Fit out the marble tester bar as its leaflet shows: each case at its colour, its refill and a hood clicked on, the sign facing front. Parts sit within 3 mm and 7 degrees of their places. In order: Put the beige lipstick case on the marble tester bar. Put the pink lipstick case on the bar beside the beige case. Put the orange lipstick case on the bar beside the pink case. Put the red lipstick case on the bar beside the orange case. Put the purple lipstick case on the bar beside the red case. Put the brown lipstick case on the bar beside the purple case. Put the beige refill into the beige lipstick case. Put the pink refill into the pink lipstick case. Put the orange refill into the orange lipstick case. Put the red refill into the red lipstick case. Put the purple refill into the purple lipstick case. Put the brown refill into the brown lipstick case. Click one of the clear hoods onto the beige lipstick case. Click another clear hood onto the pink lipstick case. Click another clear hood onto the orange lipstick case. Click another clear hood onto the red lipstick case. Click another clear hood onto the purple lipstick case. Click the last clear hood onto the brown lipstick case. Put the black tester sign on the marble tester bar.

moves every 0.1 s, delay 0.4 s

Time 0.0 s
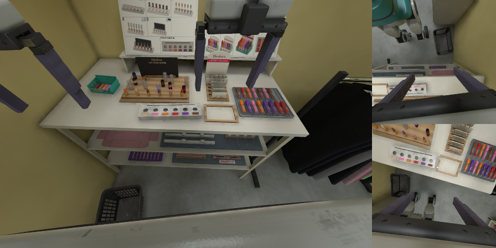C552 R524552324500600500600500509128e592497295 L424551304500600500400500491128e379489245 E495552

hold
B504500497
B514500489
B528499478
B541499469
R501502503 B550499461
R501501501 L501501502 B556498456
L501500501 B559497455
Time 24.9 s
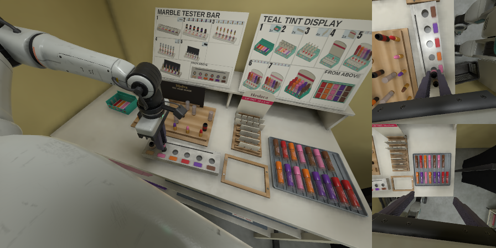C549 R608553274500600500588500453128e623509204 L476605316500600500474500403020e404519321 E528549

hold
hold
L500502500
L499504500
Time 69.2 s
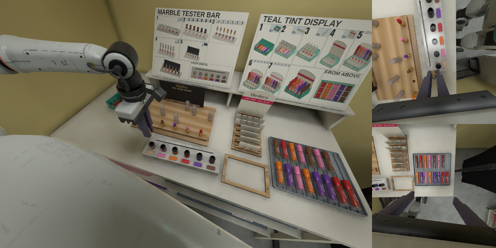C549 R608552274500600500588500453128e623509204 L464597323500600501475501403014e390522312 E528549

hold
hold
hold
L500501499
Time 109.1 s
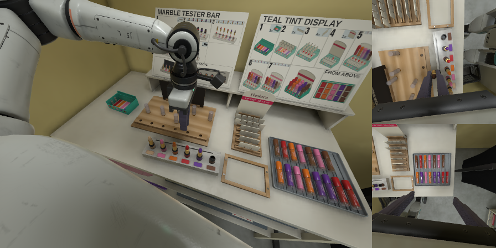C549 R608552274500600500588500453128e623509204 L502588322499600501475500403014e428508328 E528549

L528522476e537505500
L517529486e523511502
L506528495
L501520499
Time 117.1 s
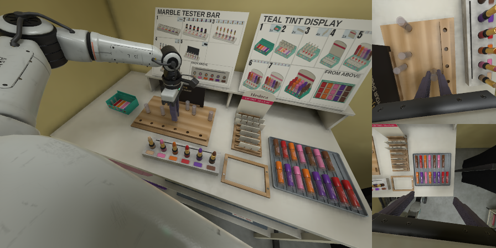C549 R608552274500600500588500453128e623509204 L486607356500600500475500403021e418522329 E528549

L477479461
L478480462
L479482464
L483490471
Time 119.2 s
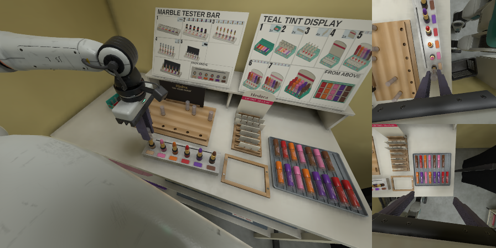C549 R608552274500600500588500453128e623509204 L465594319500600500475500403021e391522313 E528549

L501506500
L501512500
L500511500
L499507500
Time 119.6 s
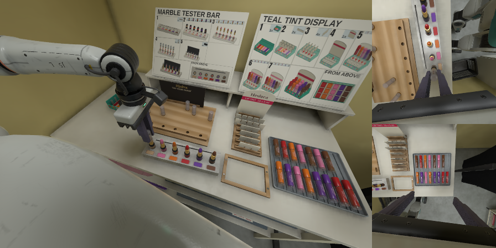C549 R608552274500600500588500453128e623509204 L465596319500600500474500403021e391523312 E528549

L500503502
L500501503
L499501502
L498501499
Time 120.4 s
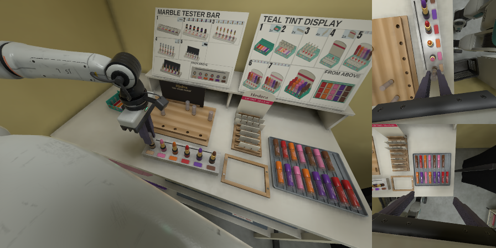C549 R608552274500600500588500453128e623509204 L465601320500600500474500403021e391524313 E528549

L503502498
L504501500
L502500503
L501500503
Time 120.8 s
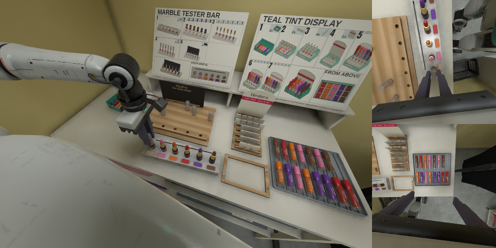C549 R608552274500600500588500453128e623509204 L465601319500600500475500403021e390525312 E528549

L499501501
L498501500
hold
L499500500
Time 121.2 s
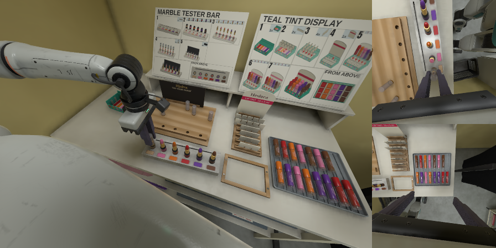C549 R608552274500600500588500453128e623509204 L466601319500600500475500403021e392524314 E528549

hold
hold
L500503500
L500506500
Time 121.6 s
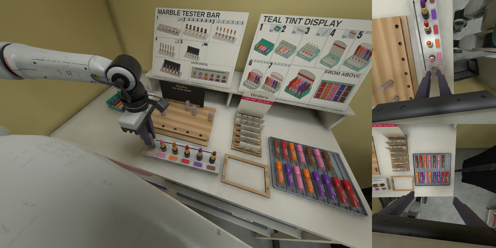C549 R608552274500600500588500453128e623509204 L465601319500600500475500403021e391524313 E528549

L500507500
L500508500
L500505500
L500501500
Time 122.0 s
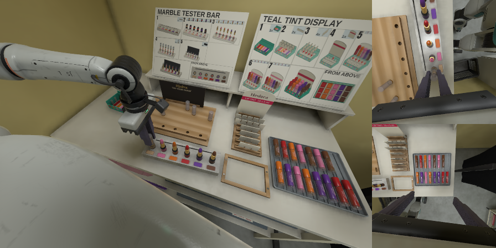C549 R608552274500600500588500453128e623509204 L465602320500600500474500403021e391525313 E528549

L500500500
hold
hold
hold
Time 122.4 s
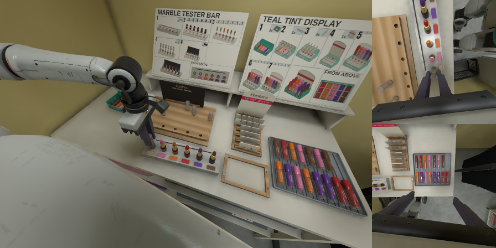C549 R608552274500600500588500453128e623509204 L465602320499600500474500403021e391525314 E528549

L500500500500500500513
hold
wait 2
L500498500
L500488500
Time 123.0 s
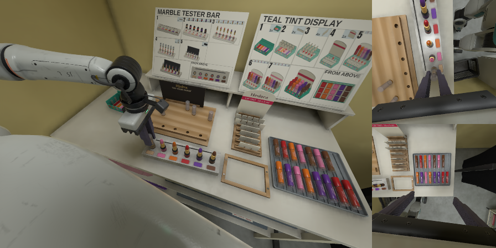C549 R608552274500600500588500453128e623509204 L465602319500600500475500403021e391525313 E528549

L500475500
L501463504e498488497
L501459511e502486499
L502472526e506489503
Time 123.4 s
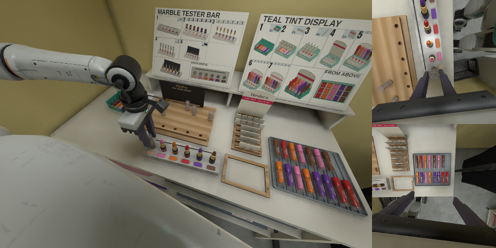C549 R608552274500600500588500453128e623509204 L465601319500600500475500403034e391525313 E528549

L504491540e510494508
L504505547e512495510
L504512548
L503515548
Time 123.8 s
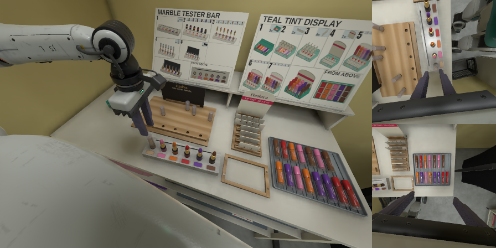C549 R608552274500600500588500453128e623509204 L465586323500600500474500403034e391521312 E528549

L504517548
L504517548
L503516547
L503515541
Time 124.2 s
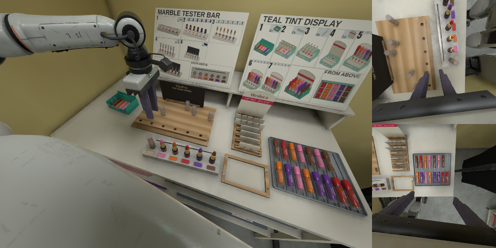C549 R608552274500600500588500453128e623509204 L467588343500600499475499403034e396518316 E528549

L503514531
L502513517
L500512506
L499508501
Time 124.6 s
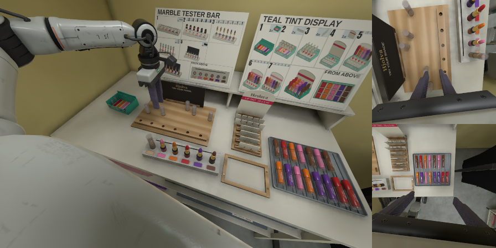C549 R608552274500600500588500453128e623509204 L468595364500600499475499403034e405519323 E528549

hold
hold
hold
hold
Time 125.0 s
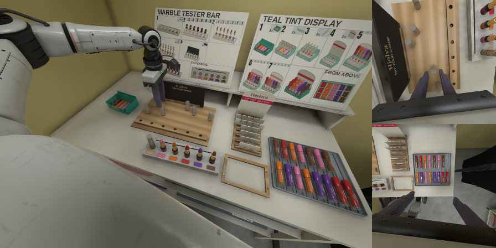C549 R608552274500600500588500453128e623509204 L469600370500600499474499403034e410521326 E528549

L500507500e501498500
L501515501
L501521501
L500524500
L499520500
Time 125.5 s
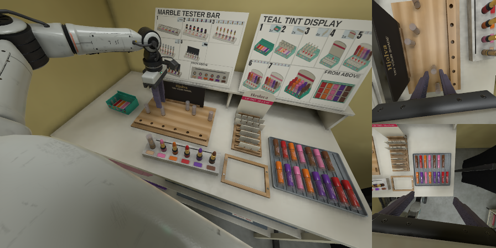C549 R608552274500600500588500453128e623509204 L469601370500600500475500403034e410522326 E528549

L500514500
hold
L500502500
L500500500
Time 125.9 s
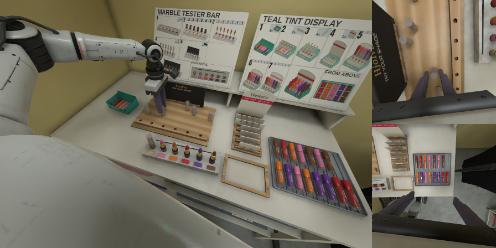C549 R608552274500600500588500453128e623509204 L469610371500600500474500403034e411524327 E528549

L500500500500500500476
hold
hold
hold
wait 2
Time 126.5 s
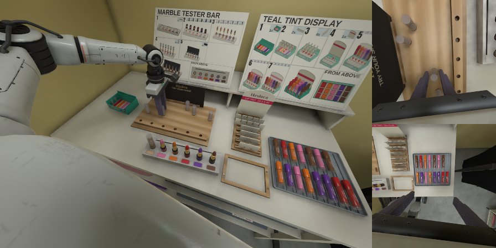C549 R608552274500600500588500453128e623509204 L469612371500600500475500403034e412525327 E528549

L500495497
L501485492
L503479482
L504479468
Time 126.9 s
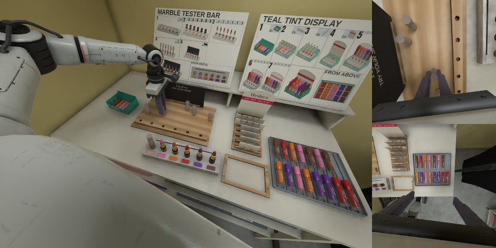C549 R608552274500600500588500453128e623509204 L469612371500600500475500403021e412525327 E528549

L505480460
L506480457
L506481457e489492492
L506481457e492490493
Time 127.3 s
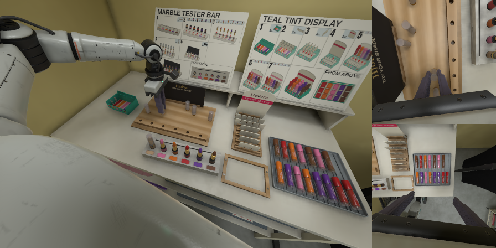C549 R608552274500600500588500453128e623509204 L470607366500600500474500403021e409523325 E528549

L506481457
L506481457
L506481457
L506481458
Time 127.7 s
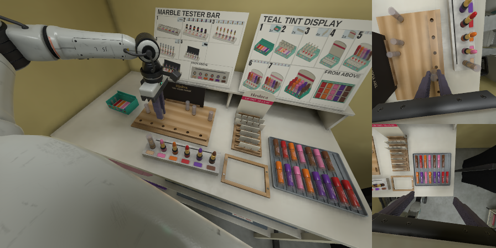C549 R608552274500600500588500453128e623509204 L472598348500600501474501403021e403520321 E528549

L506487463
L504496473
L502503484
L501507493
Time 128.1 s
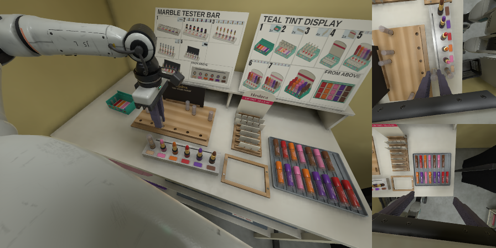C549 R608552274500600500588500453128e623509204 L475589329500600501475501403021e401517319 E528549

L501506499
hold
L500500500
hold
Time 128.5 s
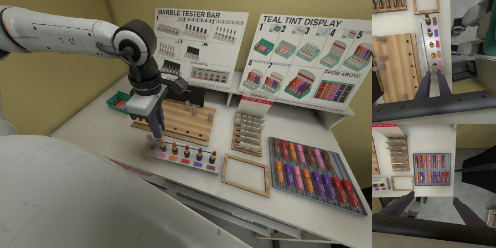C549 R608552274500600500588500453128e623509204 L477587316500600500475500403021e402515320 E528549

hold
hold
L500504500
L499508500e499500500
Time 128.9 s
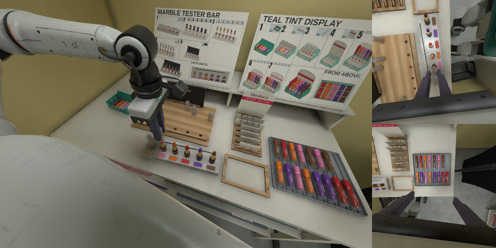C549 R608552274500600500588500453128e623509204 L477588316500600500475500403021e402515320 E528549

L499512500e498500500
L500514500
L500513500
L500511500
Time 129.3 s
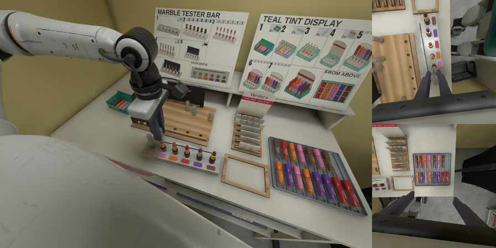C549 R608552274500600500588500453128e623509204 L477589316500600500475500403021e402515320 E528549

L500506500
hold
hold
L500506500
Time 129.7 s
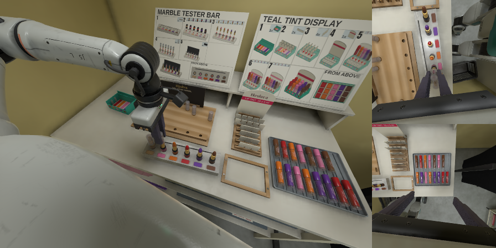C549 R608553274500600500588500453128e623509204 L477595316500600500474500403021e402516320 E528549

L500512500
L500511500
L500507500
L501504501
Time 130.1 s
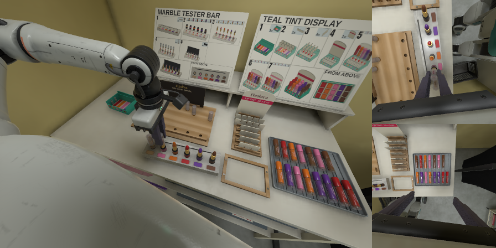C549 R608553274500600500588500453128e623509204 L477596316500600500474500403021e403517320 E528549

L501502503
L499500502
L497500500
L497500498
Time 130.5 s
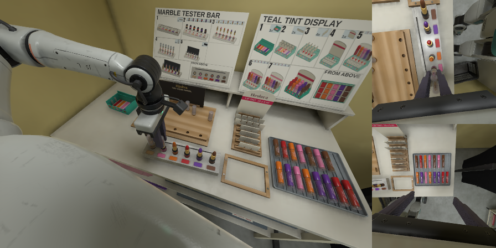C549 R608552274500600500588500453128e623509204 L476601316500600500474500403021e403519321 E528549

L499500497
L501500497
L502500497
L503501499
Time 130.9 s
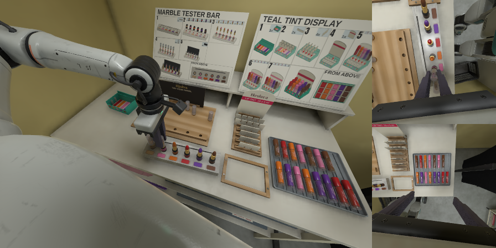C549 R608552274500600500588500453128e623509204 L476601317500600500474500403021e403519321 E528549

L503501501
L503500502
L501500503
L499501502
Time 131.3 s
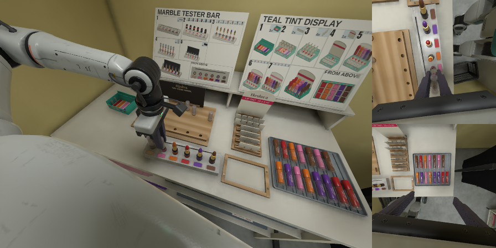C549 R608553274500600500588500453128e623509204 L476601315500600500475500403021e403519321 E528549

L497501500
L498501499
hold
hold
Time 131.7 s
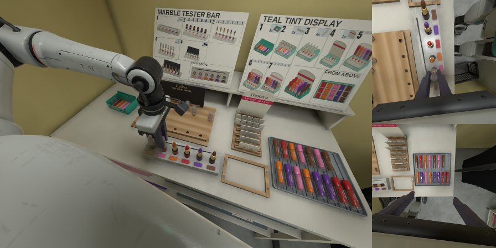C549 R608553274500600500588500453128e623509204 L477601317500600500475500403021e404519322 E528549

hold
L500503500
L500506500
L500508500
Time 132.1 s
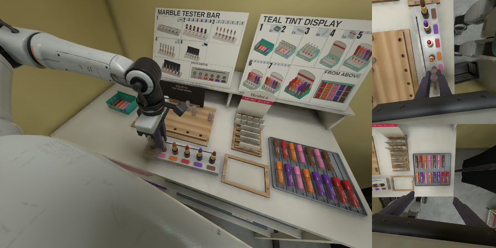C549 R608553274500600500588500453128e623509204 L477602316500600500474500403021e403519321 E528549

L499509500
L499505500
L499501500
hold
hold
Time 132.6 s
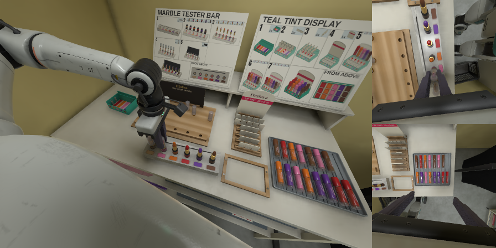C549 R608553274500600500588500453128e623509204 L477602317500600500474500403021e403520322 E528549

hold
hold
L500501500500500500513
hold
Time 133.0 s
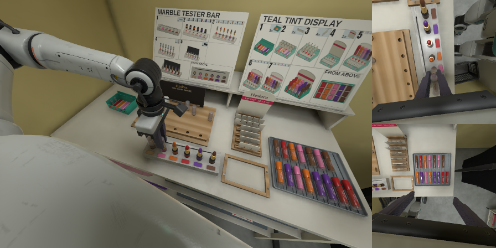C549 R608553274500600500588500453128e623509204 L477602316500600500474500403021e403520321 E528549

hold
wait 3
L500498500
L500487500
L500474501
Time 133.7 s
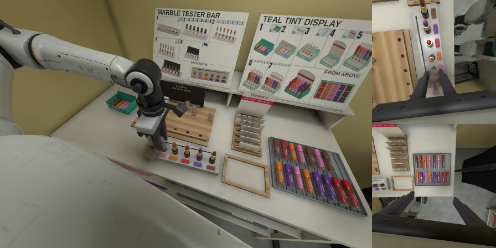C549 R608552274500600500588500453128e623509204 L477602316500600500474500403034e403520321 E528549

L502463504e498484495
L506458510e503481497
L513471523e514487504
L521489535e522491510
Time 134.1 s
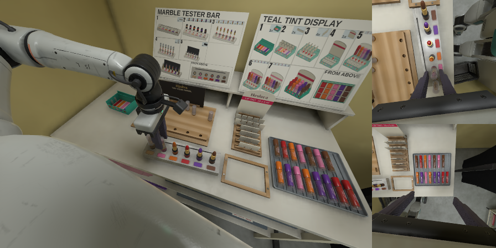C549 R608552274500600500588500453128e623509204 L477598316500600500474500403034e403519321 E528549

L525503541
L525510542
L525513543
L525514543
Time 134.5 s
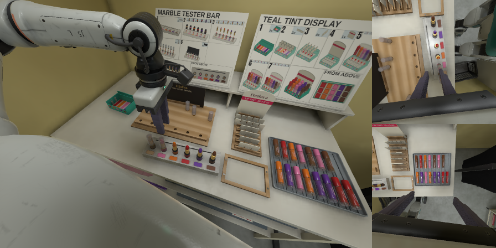C549 R608552274500600500588500453128e623509204 L481584324500600500474500403034e405513321 E528549

L526514543e533503511
L526514543
L525514544
L524514543
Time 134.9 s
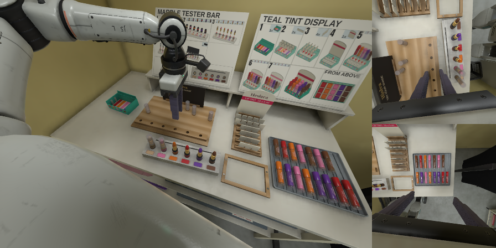C549 R608552274500600500588500453128e623509204 L492588343499600499475499403034e418512327 E528549

L521513536
L517513527
L509513516
L503512506
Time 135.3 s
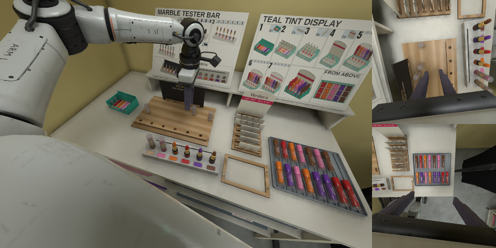C549 R608552274500600500588500453128e623509204 L503593362500600499475499403034e434515331 E528549

L500508501
hold
hold
hold
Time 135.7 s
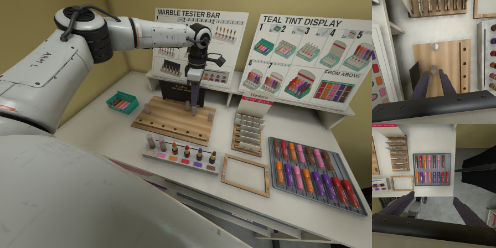C549 R608552274500600500588500453128e623509204 L509599371500600499475499403034e446521333 E528549

hold
L499507501
L499515501
L499522501
L500524500
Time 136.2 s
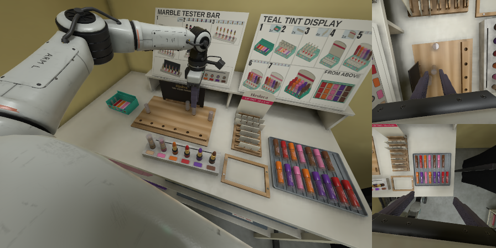C549 R608552274500600500588500453128e623509204 L509600371500600500474500403034e446521333 E528549

L500520500
L500514500
hold
L500502500
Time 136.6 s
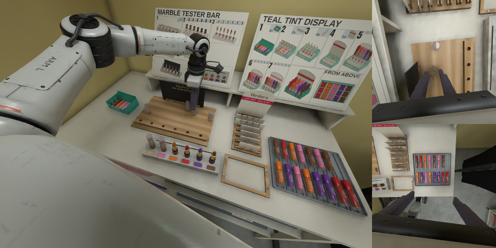C549 R608552274500600500588500453128e623509204 L509606372500600500475500403034e446524334 E528549

hold
L500500500500500500476
hold
hold
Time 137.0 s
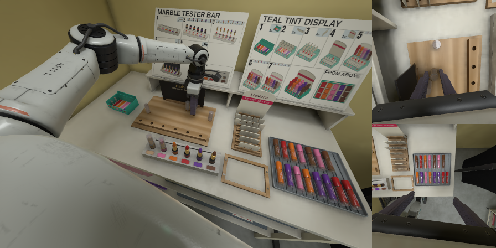C549 R608552274500600500588500453128e623509204 L509613372500600500474500403034e446528334 E528549

hold
hold
hold
L499494497
L497484491
